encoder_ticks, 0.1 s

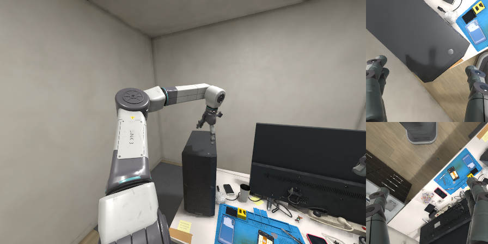R joints 146 7 -96 80 142 -100 -15, 410 66 1435, 0 0 -100, 0 100 0, 126, tips 0 -75 146, 12 74 147, -12 74 147. L joints 3 129 -7 78 -71 89 -104, 424 662 1318, -1 35 -94, 0 -94 -35, 126, tips 0 75 145, 12 -74 147, -12 -74 147. Torso joints 343. Camera 54 90 1573, 36 89 -26, 92 -39 -4
3704,2122,955,2953,3665,913,1875,126,0,-75,146,12,74,147,-12,74,147,2084,3513,1973,2934,1241,3057,864,126,0,75,145,12,-74,147,-12,-74,147,343

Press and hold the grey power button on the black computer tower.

3703,2119,954,2950,3665,912,1875,126,0,-75,146,12,74,147,-12,74,147,2096,3536,1991,2959,1259,3083,889,126,0,76,145,12,-74,147,-12,-74,147,343
